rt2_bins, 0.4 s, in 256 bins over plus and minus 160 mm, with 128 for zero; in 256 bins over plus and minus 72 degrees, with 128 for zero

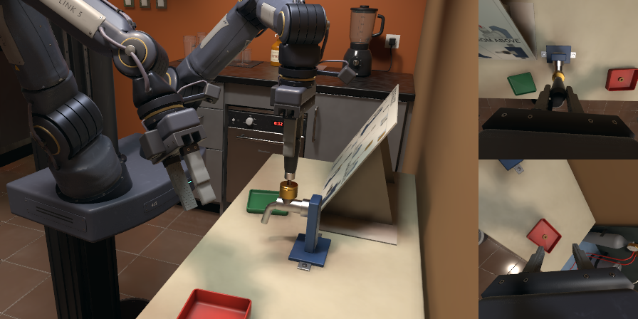R 444 -316 206, 53 -15 -84, 73 -42 54, 56. L 494 -57 218, 0 0 -100, 7 -100 0, 30. Base. Camera 753 -802 491, -42 83 -36, 89 46 3

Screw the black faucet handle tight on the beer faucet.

0 128 128 128 128 128 128 125 128 128 128 128 128 92 204 128 128 128
